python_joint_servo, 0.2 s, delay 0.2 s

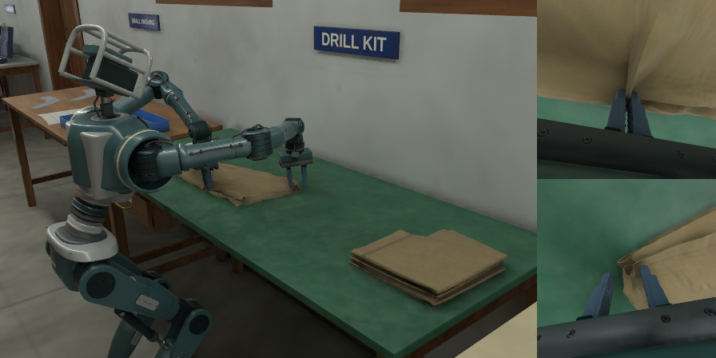R joints 96 28 -102 63 -83 82 -30, 602 -206 826, 5 -1 -100, -90 42 -5, 39. L joints 114 12 -114 113 100 -65 94, 359 3 820, 8 0 -100, -1 -100 0, 5. Torso joints 262. Base. Camera -539 -1602 1519, 55 76 -35, 80 -60 -4
right.servo_j([1.671, 0.480, -1.779, 1.095, -1.457, 1.431, -0.531])
right.gripper.move(0.039)
left.servo_j([1.984, 0.209, -1.998, 1.971, 1.754, -1.131, 1.645])
left.gripper.move(0.005)
torso.move(0.262)
base.move(0.000, 0.000, 0.000)

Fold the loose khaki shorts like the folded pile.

right.servo_j([1.761, 0.449, -1.784, 1.064, -1.383, 1.508, -0.375])
right.gripper.move(0.048)
left.servo_j([1.984, 0.210, -1.997, 1.971, 1.756, -1.132, 1.643])
left.gripper.move(0.000)
torso.move(0.261)
